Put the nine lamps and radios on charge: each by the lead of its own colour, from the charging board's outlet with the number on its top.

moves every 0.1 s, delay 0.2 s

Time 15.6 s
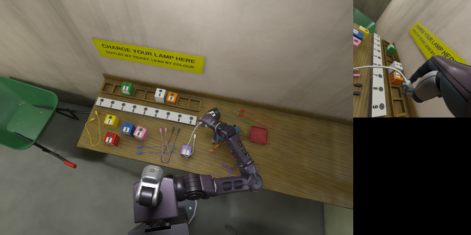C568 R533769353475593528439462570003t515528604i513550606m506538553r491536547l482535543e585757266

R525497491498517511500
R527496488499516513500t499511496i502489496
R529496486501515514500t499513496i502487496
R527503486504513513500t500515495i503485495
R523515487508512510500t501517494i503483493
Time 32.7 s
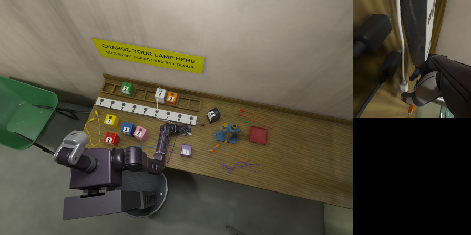C568 R515843359564564458554500584016t513519605i513560605m506536562r492534556l482533550e462804292

hold
R499500500
Rt500506500i500495500
hold
Ri500495500
Rt500505500i500494500
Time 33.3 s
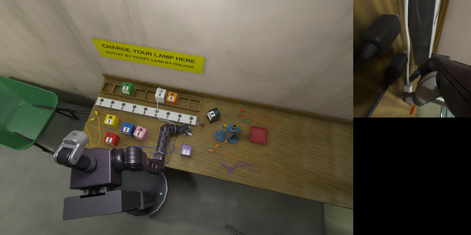C568 R515844359564564458554500584011t513523605i513557606m506536562r492534556l482533550e462804292

Rt500505500i500495500
Rt500505500i501494500
Ri501494500
Rt500507497i501492497r500500499
Rt501515494i502485494m500500498r500500497l500500498
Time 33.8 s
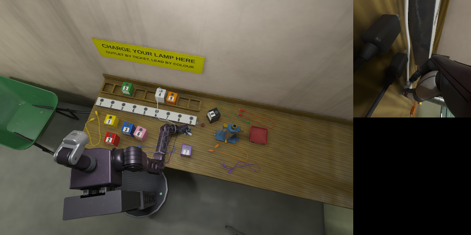C568 R515844359564564458554500584004t513527605i513551606m506536562r492534556l482533550e462804292

Rt503522490i504480490m500500497l501500498
Rt503521491
Rt503521492m500500497r500500498l501501498
Rt502520492m500500497r500500498
Rr500500498l500500498
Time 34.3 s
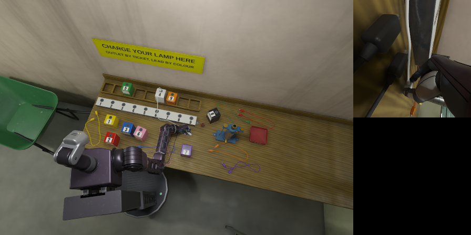C568 R515844359564564458554500584002t513529604i513550605m506536559r492534552l483533547e462804292

hold
R499498500m500500497r500500498l500500498
R494490501502498502500
R487481502504496504500
R475476503507493507500m500501498r500501498l500501498
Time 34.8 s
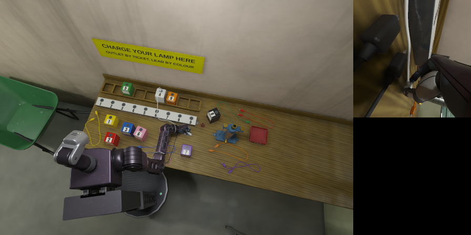C568 R514843359564565459554500584002t513529604i513550605m506537555r492534550l482533545e462804292

R466475504509491510500
R461477505510489512500
R460479505510488513500
R461481506509488513500t503521492r499501499l500501500
R462482506508488514500
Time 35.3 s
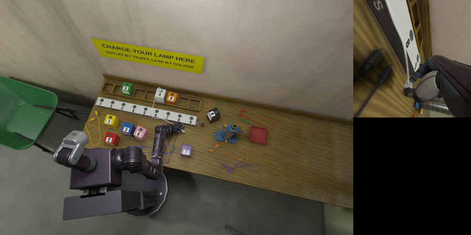C568 R498832362556580479540496592002t513529604i513550605m506538553r492535548l482534543e459804283

R463482506508488514500
R462482506508488514500e504498490
R462483506507488514500e515495491
R463484506506487515500e519494494
R463484506506487515500e514496497
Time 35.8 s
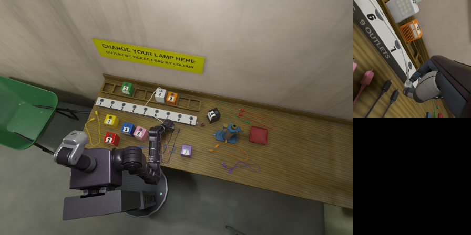C568 R479824365538593500522491597002t513529604i513550605m506538553r491536547l482535543e460803278

R464485506505488515500
R464485506505488515500
R464485507504487515500
R464485507504487515500
R464485508503487516500
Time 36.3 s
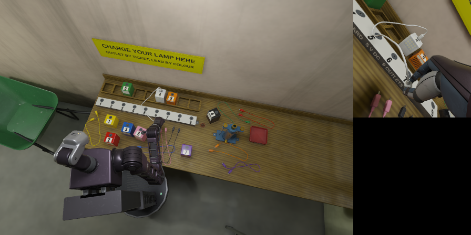C568 R461816368511598514504486599002t513529604i513550605m506538553r491536547l482535543e464802278

R464485508503487516500e517496511
R464485508502486515500e529492513
R465486507501486515500e535489516
R465487507501487515500e532489519
R465487507500487516500
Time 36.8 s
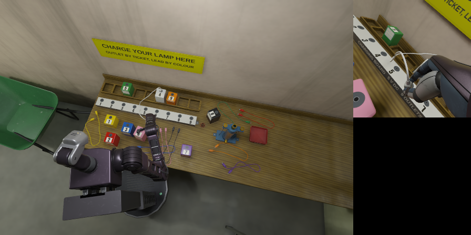C568 R442809371482597516485481597002t513529604i513550605m506538553r491536547l482535543e473800284

R464487508499486516500
R465489512498486515500
R466492517497487515500
R468500525495488514500
R471509534492489513500
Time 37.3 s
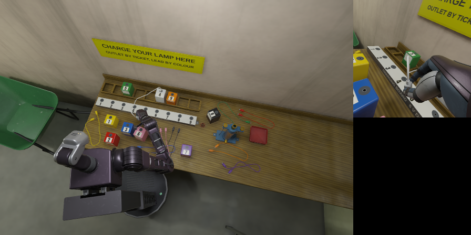C568 R424803375455589506469478592002t513529604i513550605m506538553r491536547l482535543e477798297

R479520542489492510500
R487528547488495506500
R492534549488497503500
R494535547488499502500
R496534540490500502500
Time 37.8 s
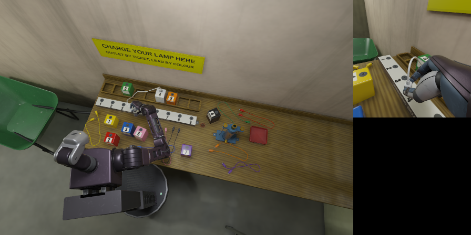C568 R414813395443580484459489591002t513529604i513550605m506537553r491536547l482535543e469796319

R497531532492500501500
R498527521495500500500
R499521511
R500512503499501499500
hold
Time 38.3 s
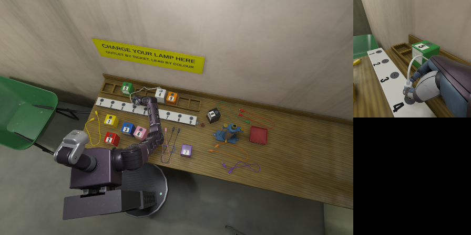C568 R412827409441576474459500591002t513529604i513550605m506538553r491536547l482535543e460791334

R499500499
hold
hold
R499498499t503517494i502484494
R499497499t503514495i502486495
Rt503512496i502489496
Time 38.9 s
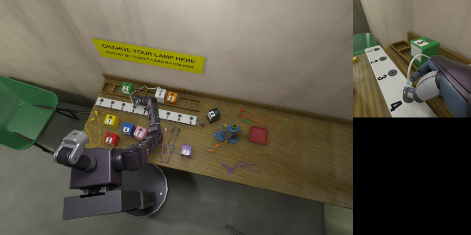C568 R412828409441577474459500591002t513529604i513550605m506537553r491536547l482535543e460791334

Rt502510497i502489497
Rt501509497i502490497
Rt500508497i501491497
Rt500508498
Ri501492497
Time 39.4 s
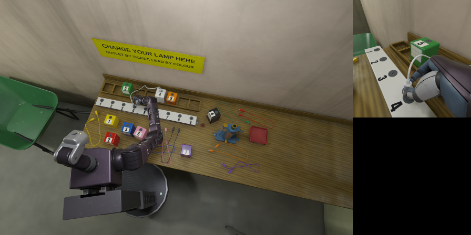C568 R412827409441577474459500591003t515529604i513551606m506537553r491536547l482535543e460791334

Rt500508498
Ri501493498m500500501r500500501
R500501499501500499500t500513496i502488496l500499501
R500504497502500497500t501520492i504481492
R501506497503500497500t501521492i504479491
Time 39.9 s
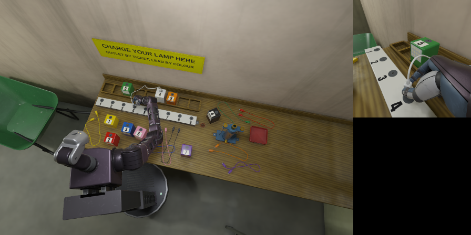C568 R412827409441577474459500591003t514528605i513551605m506537553r491536548l482535543e460791334

R500506498502500498500m500500499r500501499l500500499
R500505499
R499505498501500500500
R499505498502500501500l501501500
R499507498503500501500
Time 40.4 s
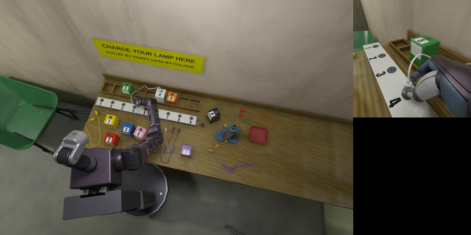C568 R413830408444579476459499591002t514530604i513550605m506537553r491536547l481535543e460792333

R500508498
R500507498501500500500
hold
hold
R499505497501500500500t500522491i505476489
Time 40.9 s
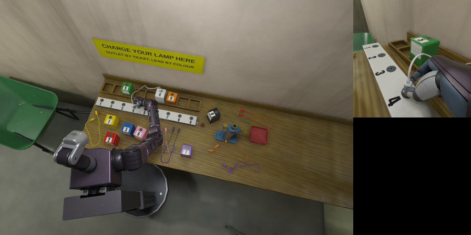C568 R413831408442579479460494591002t515530604i513550605m506537553r491536547l482535543e460793332

R499508497502500500500t500524489i505474487
R499509497503500500500
R499511497503500500500
R499510497503500500500
R499511496
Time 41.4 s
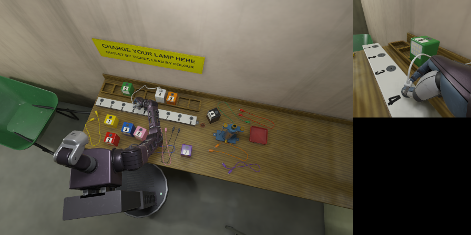C568 R413833408441579482460491591001t515530604i514550605m506537553r491536547l482535543e459794330

R499510497501499499500
R499510497
Rt500523489
hold
hold
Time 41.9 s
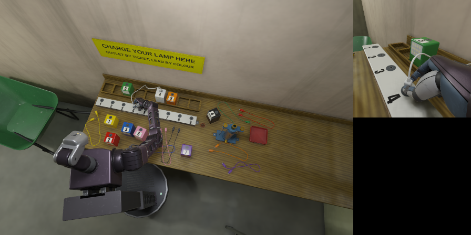C568 R413833408441579485460486591000t516532603i514552606m506537553r491536547l482535543e459794330

R499505499499500499500t500512496i502485495
R498501500500500500500t499500500i500499500
R498500500t500498500i500502500
Rt500496500i500504500
Rt499491500i500508499m500499502r500500501l500500501
Rt497489500i499507499m500500505r500497503l500498504
Ri499504500m499499507r500499503l500499503
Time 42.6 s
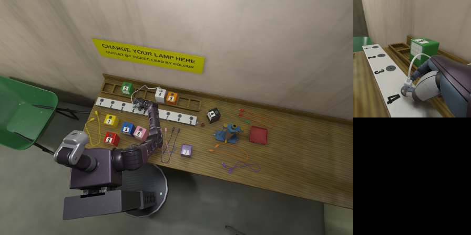C568 R413833408440579485460486591005t516528604i514555606m506537553r491536547l482535543e459795329

Rt497496500r500498505l501498505
R503494500m500500504
R508484501i500499500m500500502r500499504
R514472501500501499500m500500502r500500502
R518461498499502499500r500500502l500500501
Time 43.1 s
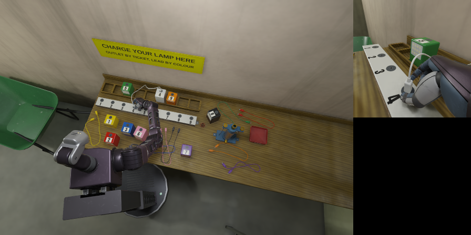C568 R414832408441579485460486591017t513519604i513561606m505536560r491534553l482533549e461794329

R525459494499504498500e522497491
R533466488498506498500
R539481484498507497500
R543496481497507497500
R539510483498506498500
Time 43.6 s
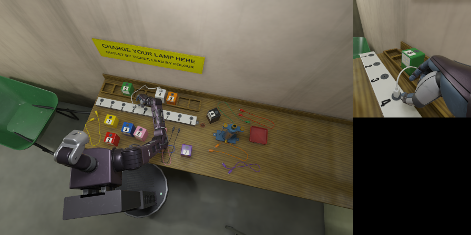C568 R426815406442581488466489593017t513519604i513560606m505536562r491534555l482533550e472793324

R528519487498505499500
R516520492499503499500
hold
hold
R499500500
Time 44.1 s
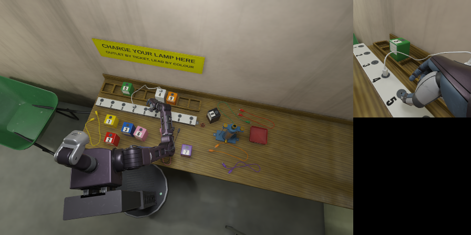C568 R442821400443582491473493596017t513519604i513560606m505536562r491534555l482533550e478793316

hold
B500499499
B496495491
B490487475
B482478457
R503499496500500500500 B476471443
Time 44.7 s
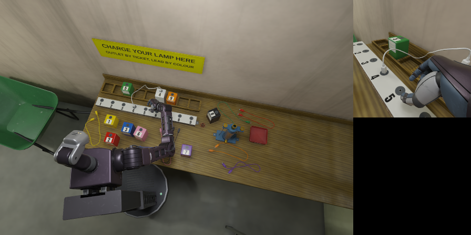C568 R445822400444582491475493597017t513519604i513560606m505536562r491534555l482533550e482793313

B472466434
B471465432
R498499500 B472466435
B476471443
B482477456
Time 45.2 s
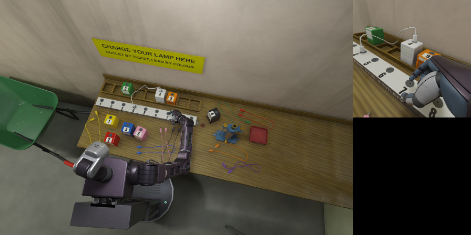C568 R491822375443582504496493600017t513519604i513560606m505536562r491534555l482533550e509793282

B489486472
hold
hold
hold
hold
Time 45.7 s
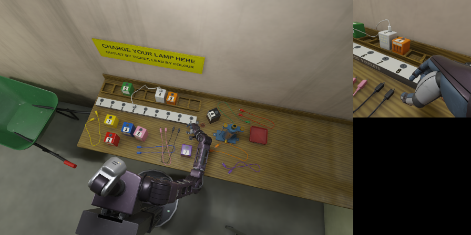C568 R511821359444582510508493599017t513519604i513560606m505536562r491534555l482533550e517793269

hold
hold
hold
hold
R504492496
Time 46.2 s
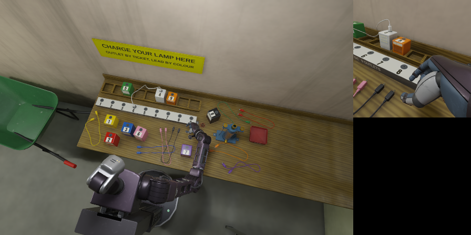C568 R511821360444582510508493599017t513519604i513560606m505536562r491534555l482533550e517793269

R511487490499501500500
R525492480499503499500
R535504472498504499500
R541513468498504499500
R542517467498504499500
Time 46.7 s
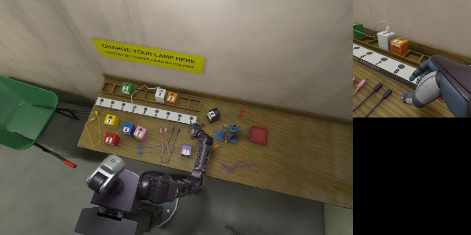C568 R518819355445583510510494599017t513519604i513560606m505536562r491534555l482533550e521791263

R541518468498505499500
R541519468498505499500
R542518468498504499500
R541518468498504499500
R536517472497504499500
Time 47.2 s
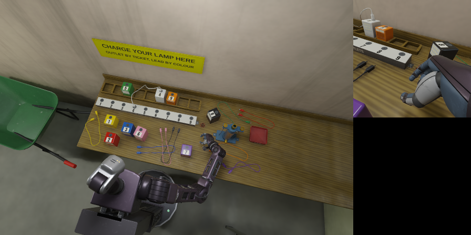C568 R539827340447584512518497598017t513519604i513560606m505536562r491534555l482533550e526787255

R530517476498503499500
R521516484498502499500
R512514490499502499500
R504509496
hold
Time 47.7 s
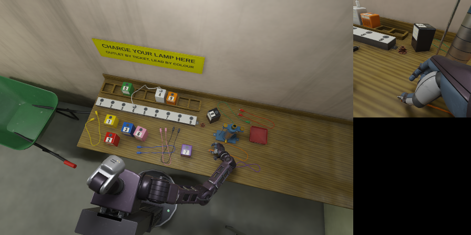C568 R555836328448584512523500597017t513519604i513560606m505536562r491534555l482533550e528785255

R499500500
hold
hold
R499504500504499499500
R499509500507498499500
R498513499508498499500
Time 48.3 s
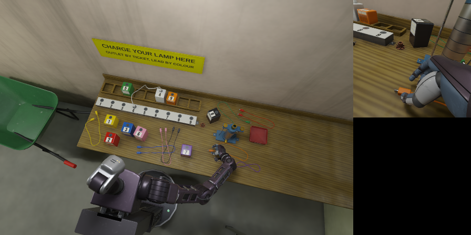C568 R556838327449585513523500597017t513519604i513560606m505536562r491534555l482533550e528786255

R498514499506499499500
R498511500
R499507501501500500500
hold
hold
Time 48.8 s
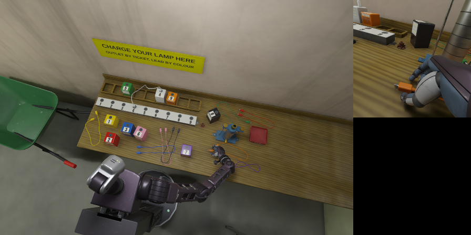C568 R556843328449584520521490597017t513519604i513560606m505536562r491534555l482533550e526787259

Rt499500501
Rt499503501i500494500
hold
Rt499505500i500494500
Rt498506500i500494500
Ri500494500
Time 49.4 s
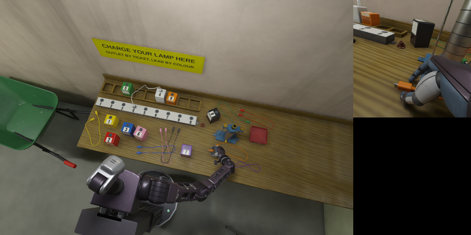C568 R556843327449584520521490597012t514521605i513555606m505536562r491534555l482533550e526787259

Rt498505500i500494500
Rt498506500i501493500
Ri501495500
Rt499509497i502491496r500500499
Rt500517493i503484492m500500498r500500498l500500498
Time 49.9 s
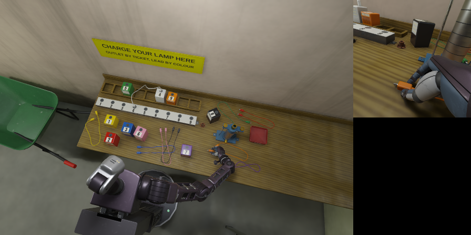C568 R556843327449584520521490597005t515525606i513549607m505536562r491534555l482533550e526787259

Rt500523490i504478489m500500497l501500498
Ri503480491r500500497
Rm500500497l501501498
Rt500521492m500500497r500500498
Ri503479490r500500498l500500498
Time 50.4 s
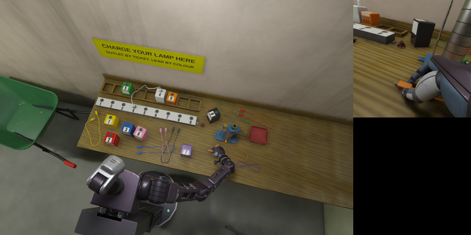C568 R556844327449584520521490597003t515527604i514548606m505536559r492534553l483533548e526787259

Rm500500497r500500498l500500498
R496495502500499499500
R491486506501499498500m500500498r500500498l500500498
R481476513502498496500t501518494i503482492m500500498r500501498
R468470522503497493500t500512496i501488495l500501498
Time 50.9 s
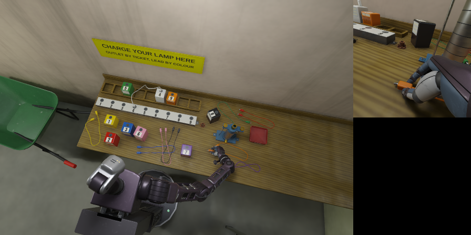C568 R555842328450584520520489597002t514527604i514548606m505536555r492534550l482533545e525788257

R458468528504496491500t500510497i502490496m500501498r500501498
R454469532504495491500t500512496i502488495r500501499
R454471532504495491500t501514495i503485494m500501499l500501499
R455471532505495491500t501516495i503483494r500501499l500501500
R455472532505496491500t501518493i503482492
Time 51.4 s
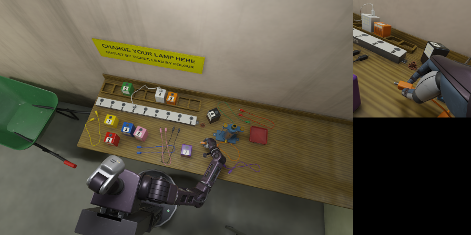C568 R536828341461589522512482598004t514527604i513548605m505537553r492535547l482535543e521791251

R454473532505496492500t502520493i503480491e488510516
R454473532505496492500t501514495i501486494e485510521
R454473533506496491500t501510497i499490496
R454474532506496491500
R454475532506496492500i502490497
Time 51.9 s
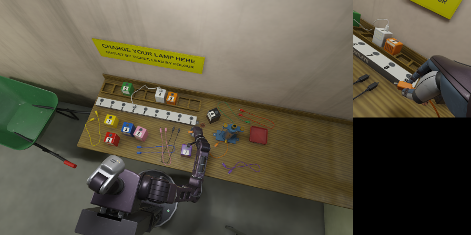C568 R514814357473592527502472596004t514526604i513548605m505538553r492536547l482535543e514795259

R455474532506497492500
R454474532506497492500
R453474532506497492500
R454475531507497492500
R455475531507498493500
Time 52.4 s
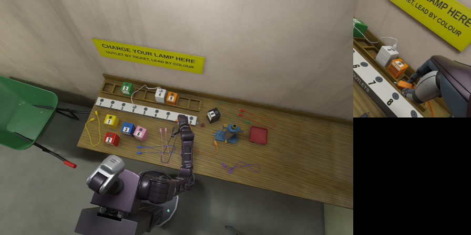C568 R492802372484592536492463592004t515526604i514548606m505538553r492536547l482535543e504798275

R454474531507498493500
R454474531507498493500e488489536
R454474531507497493500e501483537
R455475532507498493500t501511497i501488495e505478539
R456476534507498493500t502513496i502486494e500474541
